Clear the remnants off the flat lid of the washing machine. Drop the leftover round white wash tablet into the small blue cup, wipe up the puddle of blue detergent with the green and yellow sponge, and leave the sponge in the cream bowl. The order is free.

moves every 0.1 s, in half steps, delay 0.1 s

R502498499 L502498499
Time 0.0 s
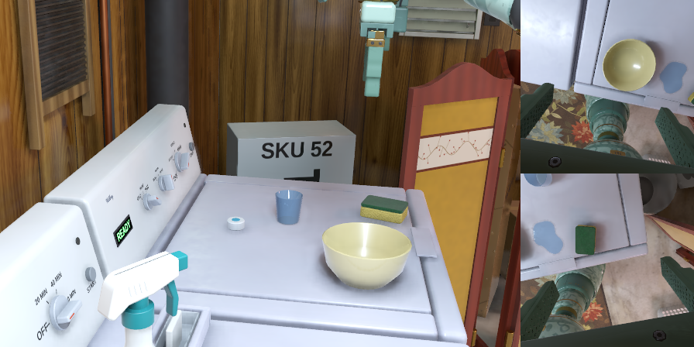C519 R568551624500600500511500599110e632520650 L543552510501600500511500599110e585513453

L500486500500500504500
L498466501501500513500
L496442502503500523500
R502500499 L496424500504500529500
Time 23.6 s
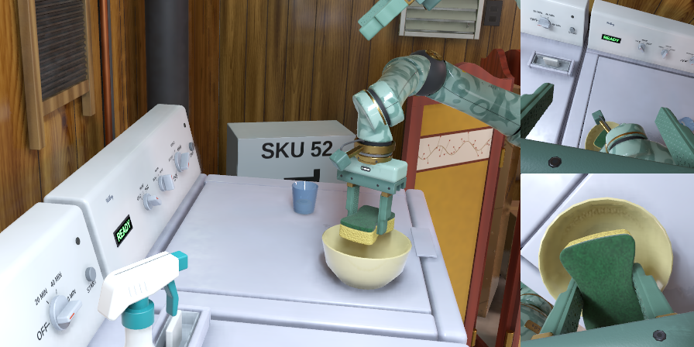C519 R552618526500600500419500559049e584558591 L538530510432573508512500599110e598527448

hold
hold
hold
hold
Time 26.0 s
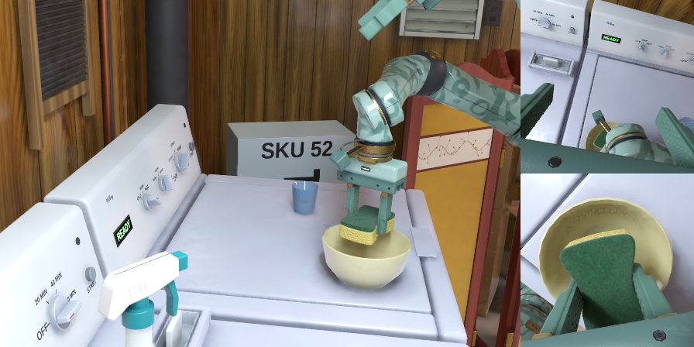C519 R552618526500600500419500559049e584558591 L538530510432573508512500599110e598527448

hold
hold
hold
hold
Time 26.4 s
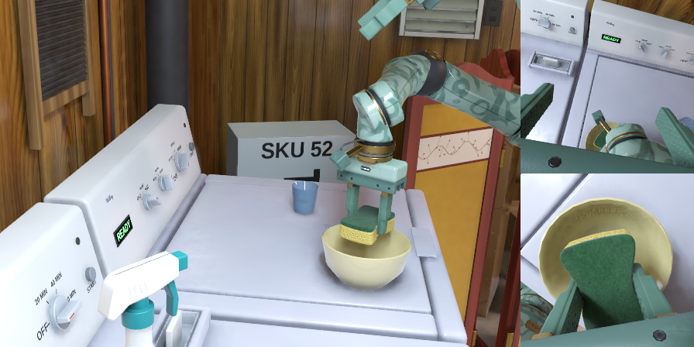C519 R552618526500600500419500559049e584558591 L538530510432573508512500599110e598527448

hold
hold
hold
hold
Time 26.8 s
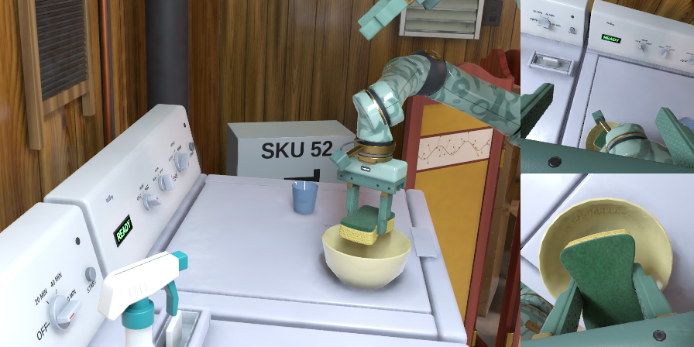C519 R552618526500600500419500559049e584558591 L538530510432573508512500599110e598527448

hold
hold
hold
hold
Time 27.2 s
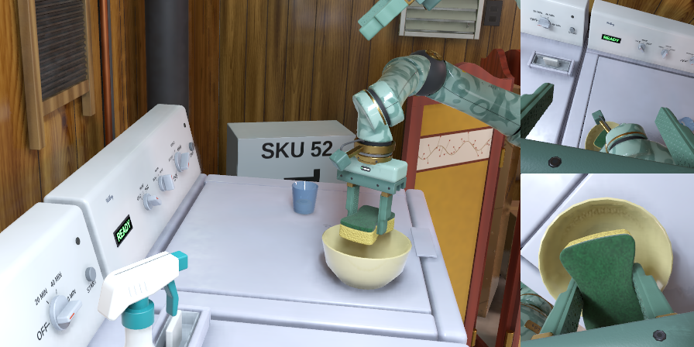C519 R552618526500600500419500559049e584558591 L538530510432573508512500599110e598527448

hold
hold
hold
hold
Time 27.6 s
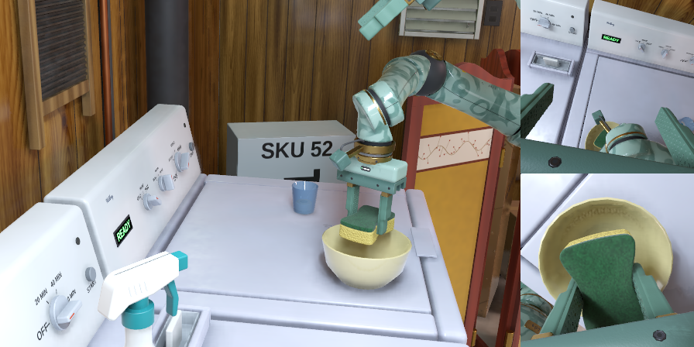C519 R552618526500600500419500559049e584558591 L538530510432573508512500599110e598527448

hold
hold
hold
hold
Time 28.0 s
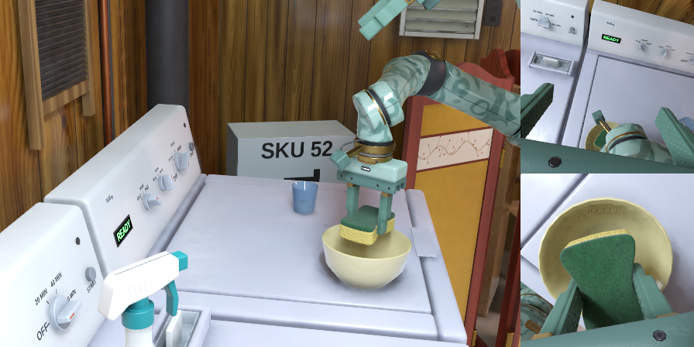C519 R552618526500600500419500559049e584558591 L538530510432573508512500599110e598527448

hold
hold
hold
hold
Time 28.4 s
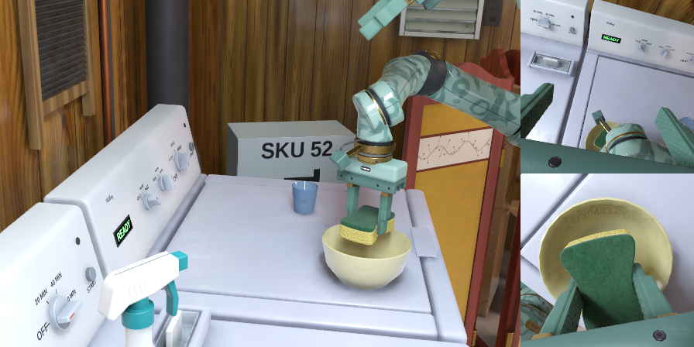C519 R552618526500600500419500559049e584558591 L538530510432573508512500599110e598527448

hold
hold
hold
hold
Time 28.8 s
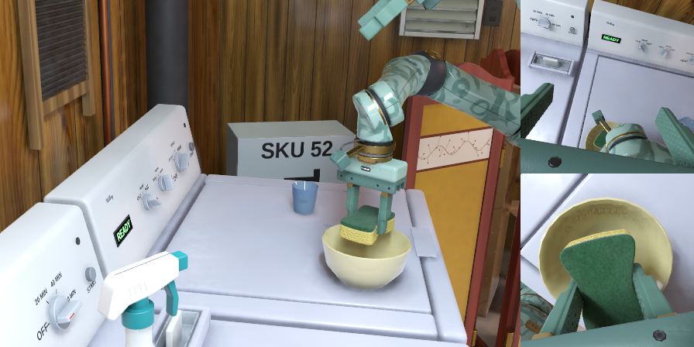C519 R552618526500600500419500559049e584558591 L538530510432573508512500599110e598527448

hold
R500526500
R498554501
R498564501498500501500
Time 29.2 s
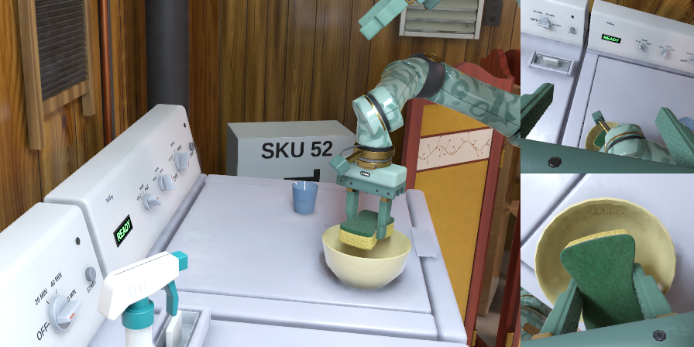C519 R552624526500600500419500559049e583562591 L538530510432573508512500599110e598527448

R500562500
R503552501
R502540499
R500522500
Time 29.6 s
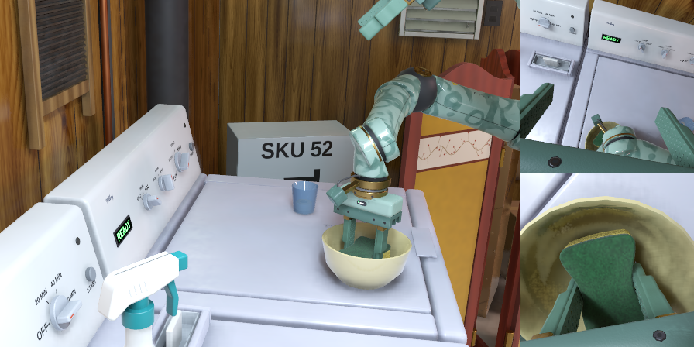C519 R551636526500600499419500559049e580569592 L538530510432573508512500599110e598527448

R500504500501500502500
hold
hold
hold
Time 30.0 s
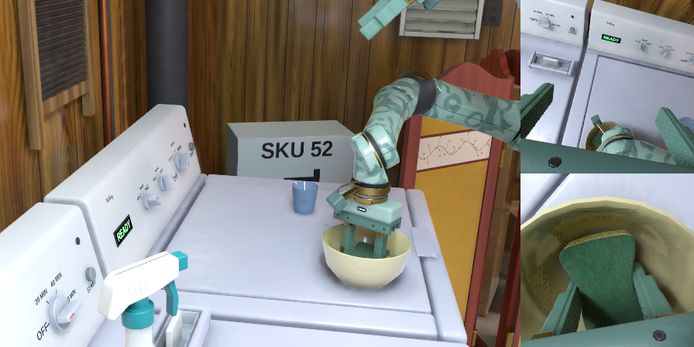C519 R551637526499600500419500559049e580569592 L538530510432573508512500599110e598527448

hold
hold
hold
hold
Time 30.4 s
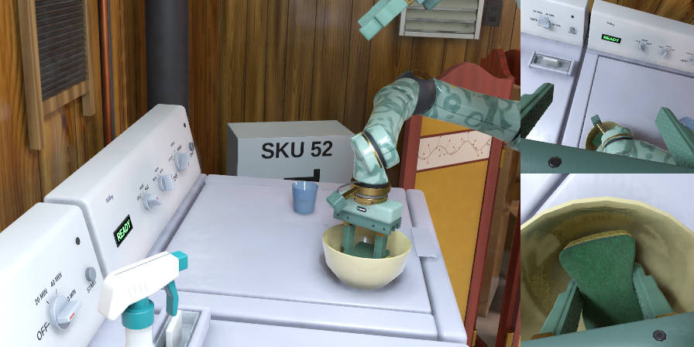C519 R551637526499600500419500559049e580569592 L538530510432573508512500599110e598527448

hold
hold
R502500499500500500527
hold
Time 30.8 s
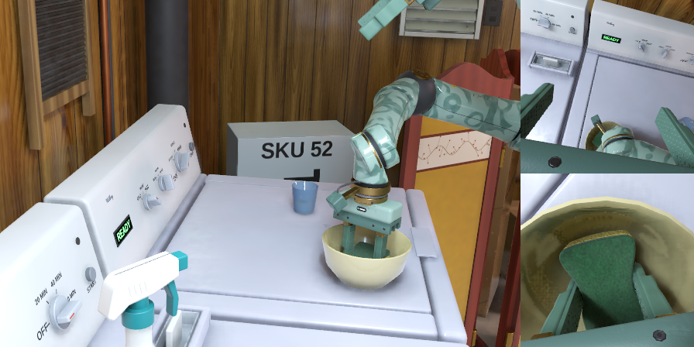C519 R551637526499600500419500559052e580569592 L538530510432573508512500599110e598527448

hold
hold
R501490502
R503468501
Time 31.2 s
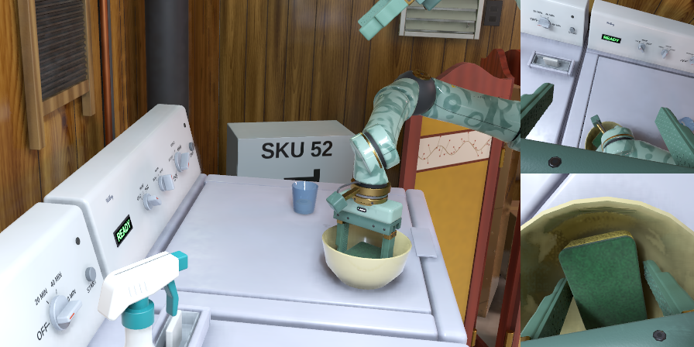C519 R551636526499600500419500559076e580569592 L538530510432573508512500599110e598527448

R503444501
R507422501
R517414508500500500513
R534418518
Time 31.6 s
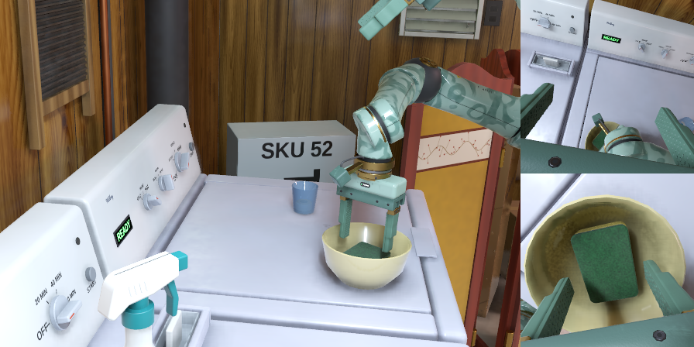C519 R553621527499600500419499559089e584559593 L538530510432573508512500599110e598527448

R551428528499500498514
R562438532
R562448532499500498507
R551462526
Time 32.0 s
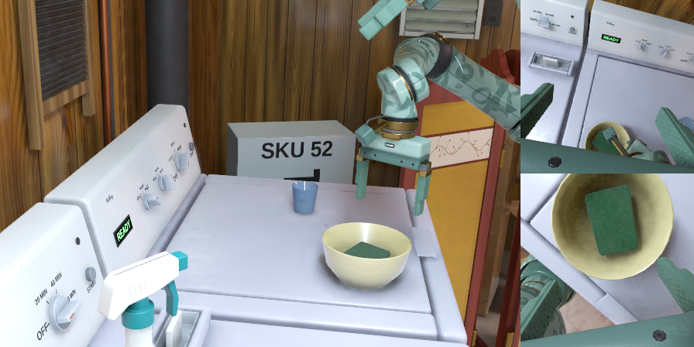C519 R565607534499600499419500559110e590549603 L538530510432573508512500599110e598527448

R533476516
R516488506
hold
hold
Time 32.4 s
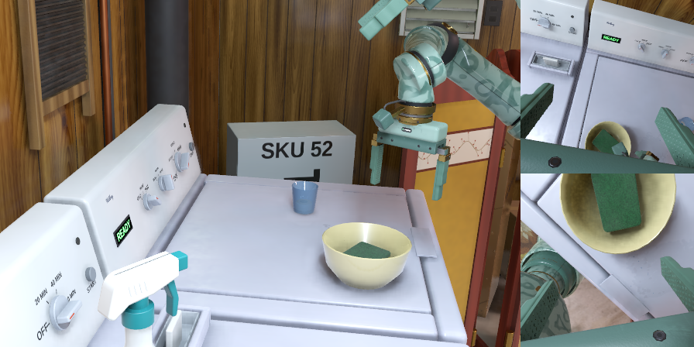C519 R569603536500600499419500559110e593546605 L538530510432573508512500599110e598527448

hold
hold
hold
hold
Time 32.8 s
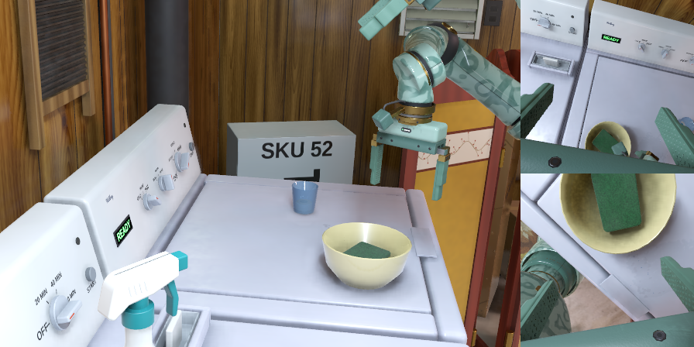C519 R569604536500600499419500559110e593546605 L538530510432573508512500599110e598527448

hold
hold
hold
hold
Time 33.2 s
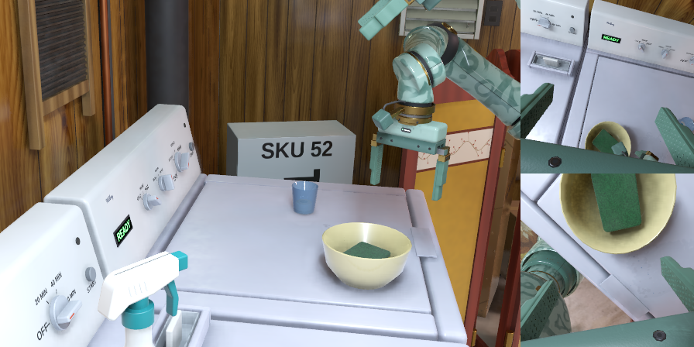C519 R569604536500600499419500559110e593546605 L538530510432573508512500599110e598527448

hold
hold
hold
hold
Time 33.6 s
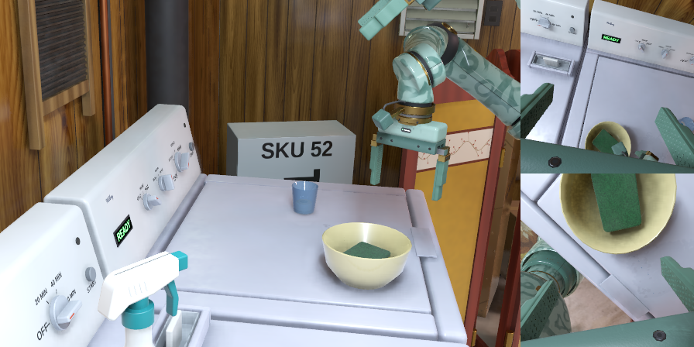C519 R569604536500600499419500559110e593546605 L538530510432573508512500599110e598527448

hold
hold
hold
hold
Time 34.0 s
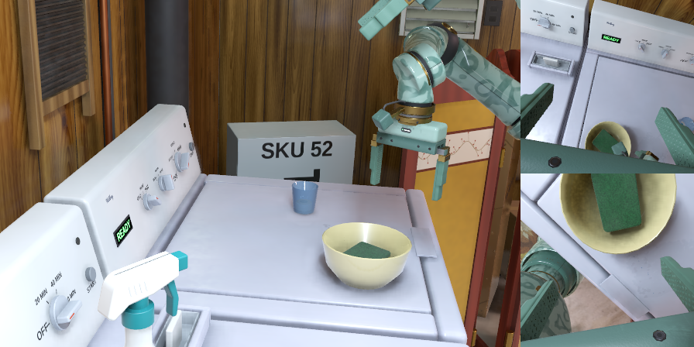C519 R569604536500600499419500559110e593546605 L538530510432573508512500599110e598527448

hold
hold
hold
hold
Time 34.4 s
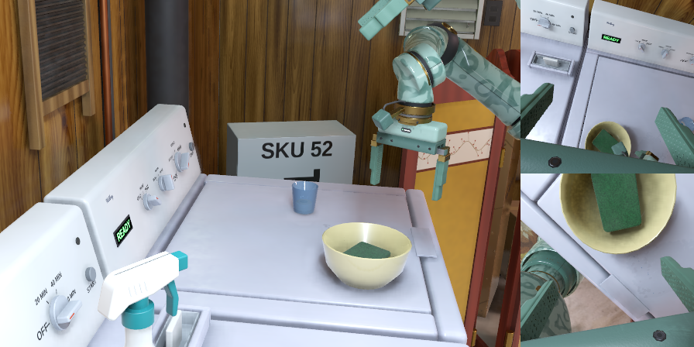C519 R569604536500600499419500559110e593546605 L538530510432573508512500599110e598527448

hold
hold
hold
hold
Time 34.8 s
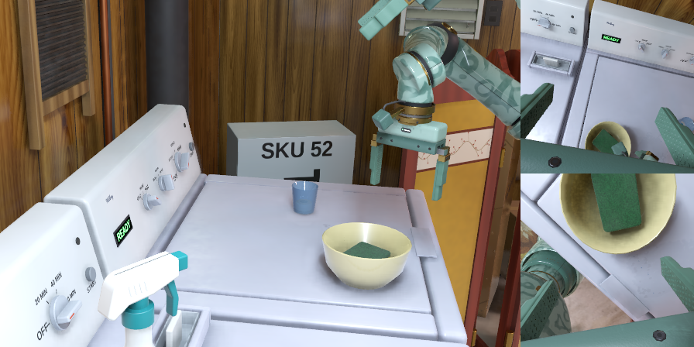C519 R569604536500600499419500559110e593546605 L538530510432573508512500599110e598527448

hold
hold
hold
hold
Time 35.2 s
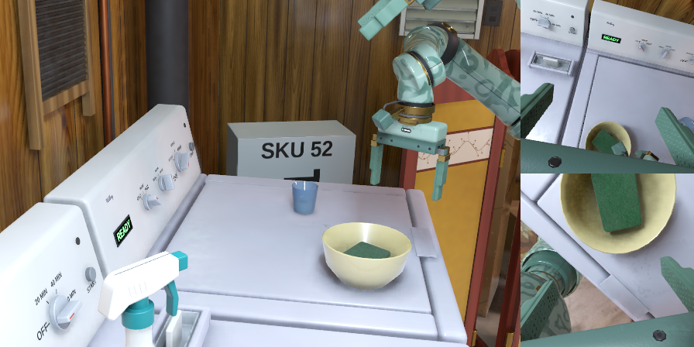C519 R569604536500600499419500559110e593546605 L538530510432573508512500599110e598527448

hold
hold
hold
hold
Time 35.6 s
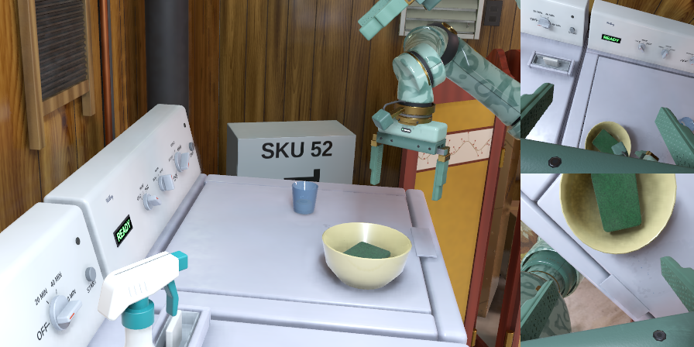C519 R569604536500600499419500559110e593546605 L538530510432573508512500599110e598527448

hold
hold
hold
hold
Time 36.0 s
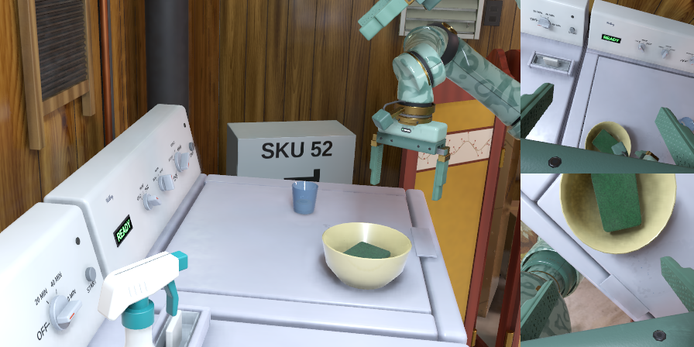C519 R569604536500600499419500559110e593546605 L538530510432573508512500599110e598527448

hold
hold
hold
hold
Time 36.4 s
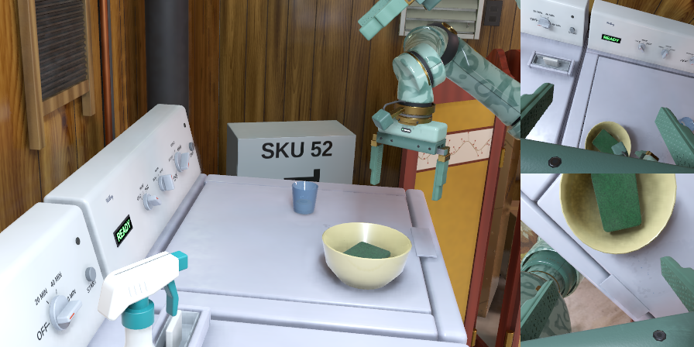C519 R569604536500600499419500559110e593546605 L538530510432573508512500599110e598527448

hold
hold
hold
hold
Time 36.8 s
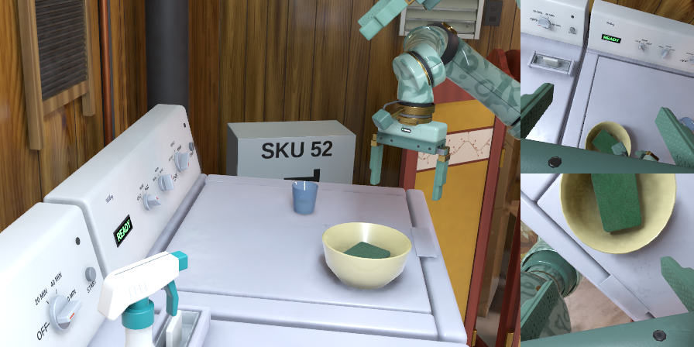C519 R569604536500600499419500559110e593546605 L538530510432573508512500599110e598527448

hold
hold
hold
hold
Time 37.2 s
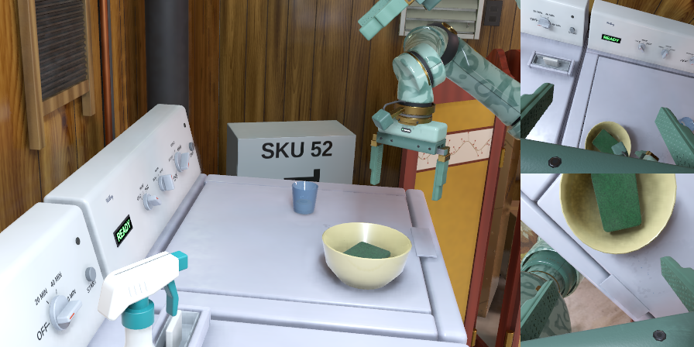C519 R569604536500600499419500559110e593546605 L538530510432573508512500599110e598527448

done
